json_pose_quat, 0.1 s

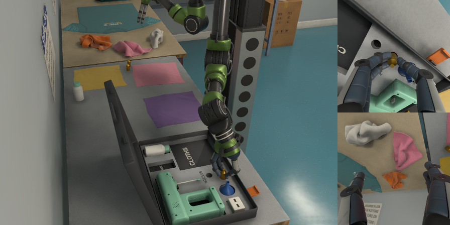R 278 -548 243, 18 -29 -94, 36 91 -21, 126, tips 0 -75 146, 12 74 147, -12 74 147. L 186 649 48, 0 0 -100, -57 82 0, 10, tips 0 13 145, 12 -13 146, -12 -14 146. Base. Camera 563 1454 884, -18 -81 -56, -98 22 0
{"right": {"position": [0.278, -0.548, 0.243], "rotation": [0.115, 0.169, 0.971, -0.128], "gripper": 0.126, "thumb": [0.000, -0.075, 0.146], "index": [0.012, 0.074, 0.147], "middle": [-0.012, 0.074, 0.147]}, "left": {"position": [0.186, 0.649, 0.048], "rotation": [0.001, -0.301, 0.953, -0.001], "gripper": 0.010, "thumb": [0.000, 0.013, 0.145], "index": [0.012, -0.013, 0.146], "middle": [-0.012, -0.014, 0.146]}, "base": [0.000, 0.000, 0.000]}

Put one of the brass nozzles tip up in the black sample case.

{"left": {"position": [0.185, 0.649, 0.041], "gripper": 0.000, "thumb": [0.000, 0.004, 0.141], "index": [0.012, -0.006, 0.144], "middle": [-0.012, -0.004, 0.143]}}
